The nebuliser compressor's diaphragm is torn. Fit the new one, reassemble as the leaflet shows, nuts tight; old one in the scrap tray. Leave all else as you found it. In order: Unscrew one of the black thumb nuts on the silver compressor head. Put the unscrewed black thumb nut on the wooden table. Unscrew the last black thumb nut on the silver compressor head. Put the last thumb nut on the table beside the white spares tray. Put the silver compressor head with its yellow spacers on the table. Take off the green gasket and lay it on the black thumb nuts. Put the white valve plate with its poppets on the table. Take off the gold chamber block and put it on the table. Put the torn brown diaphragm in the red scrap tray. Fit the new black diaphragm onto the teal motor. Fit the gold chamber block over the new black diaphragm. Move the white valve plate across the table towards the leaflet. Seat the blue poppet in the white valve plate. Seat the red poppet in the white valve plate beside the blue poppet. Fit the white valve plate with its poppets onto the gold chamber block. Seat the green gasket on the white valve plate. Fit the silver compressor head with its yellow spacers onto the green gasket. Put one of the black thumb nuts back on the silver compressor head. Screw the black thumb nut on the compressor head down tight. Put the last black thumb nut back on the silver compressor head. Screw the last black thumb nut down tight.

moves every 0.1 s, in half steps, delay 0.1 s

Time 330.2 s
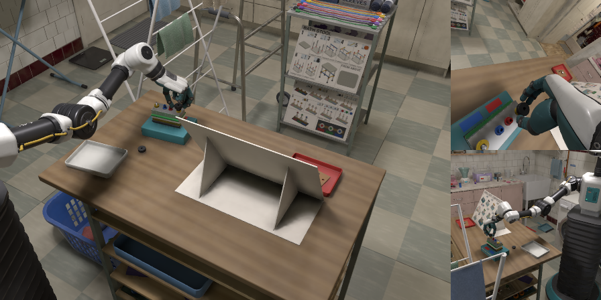C541 R457714561500600500600500510028t514525624i523568625m506569625r490543556l478541551e393678489

R500492496500420500500t501499500i500501500r500498506l500498505
R500494496500402502500t501499500m500501500r500499504l500499504
R498496498500388502500t501499500i500502500r500497504
R498496498502388502500r500498504l500500502
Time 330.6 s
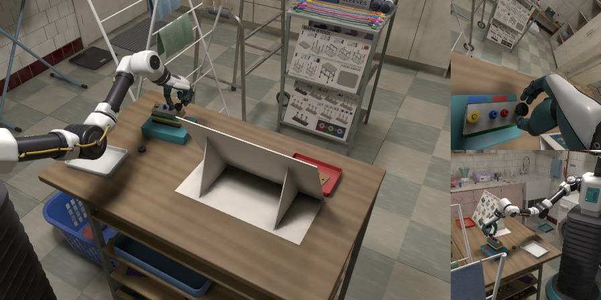C541 R457714561500600499576501565031t514524624i523569625m506570625r490542560l478540555e400689480

R496496498502390502500
R496496498502404502500
R498496498502418502500r500500502l501500502
R498498498502428502500
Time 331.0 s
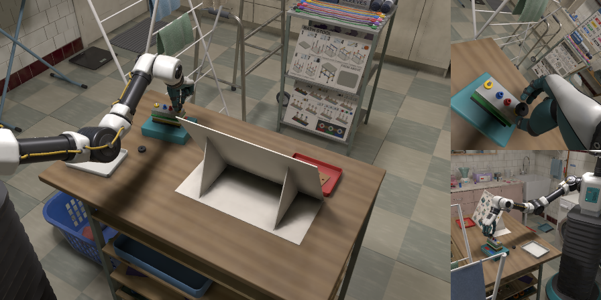C541 R457714561501600499514501599032t515524624i523570625m506571625r490539564l478540557e410686473

R498498498502436502500t500505500i500497500m500495500r500501502l501499502
R496496496502462500500
R496496496t500505500i500497501m500495500l500500501
R496496496500502500500t500499500i500497501m500497500
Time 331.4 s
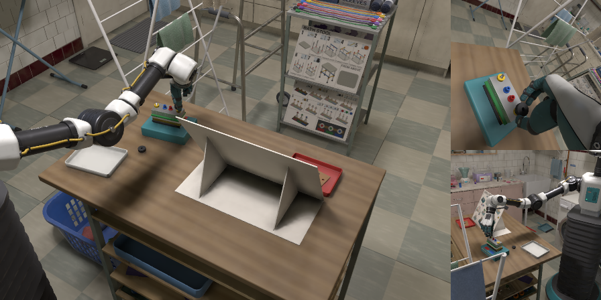C541 R457714561500600500478500598027t515526625i523568625m506566625r490540566l479539559e414675478

R498496498500512500500t500501500i500499500m500499500
R498496498500538500500t501506499m500499499r500500499l500500499
R496498496500564500500t501511498i500498499m500497499r500500497l500500498
R496496496500582500500t501515496i500496499m500495498l501500497
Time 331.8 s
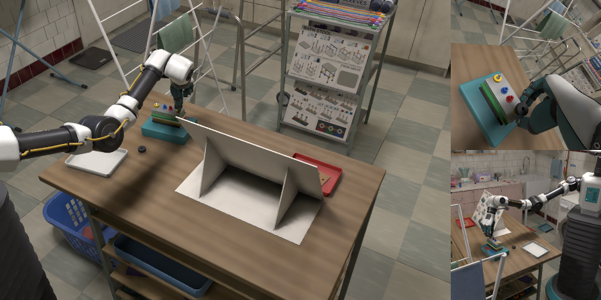C541 R457714561500600500495500600023t515527625i523566625m506564625r490540566l479539559e413678476

R494496498500594500500r500500497
R494496500500602500500t503512497i499495499m500494498r500500497l501501497
R494496502500610498500r500500497
R496496502500616498500r500500497l500500498
